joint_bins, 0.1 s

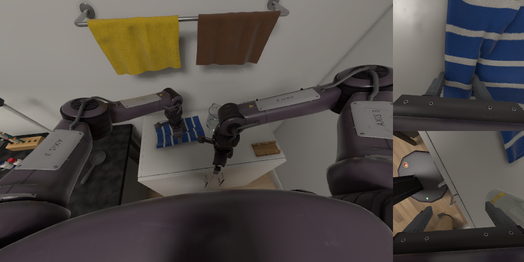R joints 91 39 -114 126 -70 -13 104, 328 -130 458, 0 1 -100, 94 -34 -1, 110. L joints 77 7 -108 58 -70 5 60, 511 48 372, -11 -1 -99, 99 12 -12, 54. Torso joints 792. Base. Camera 126 -9 1040, 53 -6 -84, -11 -99 0

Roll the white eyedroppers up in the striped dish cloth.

128 128 128 128 128 128 128 255 128 125 128 122 126 133 125 122 128 128 128 128
